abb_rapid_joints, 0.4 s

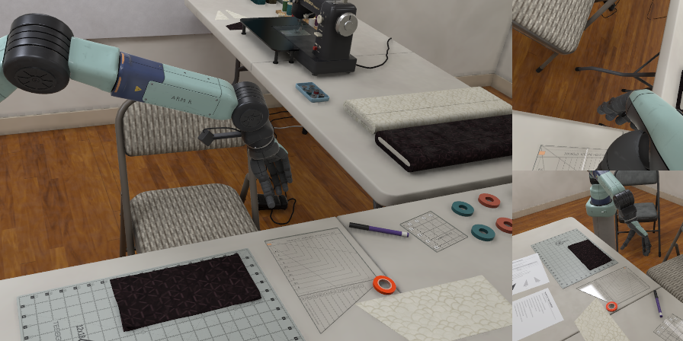R joints -8 60 36 56 -22 49 -83, 689 323 836, 48 -22 -85, -24 90 -37, 96, tips 15 -10 123, 21 104 125, 4 103 125, -13 105 122, -27 100 105. Camera 972 -646 1532, -27 80 -53, 92 37 10
MoveAbsJ [-7.9,60.0,36.4,55.6,-22.1,48.7,-83.2], vmax, fine, tool0;
g_MoveTo 96.0;
Set_thumb [15.2,-9.9,123.3];
Set_index [21.0,103.7,124.9];
Set_middle [4.0,103.5,125.3];
Set_ring [-12.5,104.6,121.7];
Set_little [-27.5,100.0,104.6];

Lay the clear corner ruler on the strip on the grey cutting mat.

MoveAbsJ [-9.4,67.6,39.7,44.5,-25.2,59.0,-104.9], vmax, fine, tool0;
Set_thumb [15.0,-10.3,124.4];
Set_index [21.1,103.4,124.5];
Set_middle [3.9,103.7,125.3];
Set_little [-28.2,102.5,102.7];
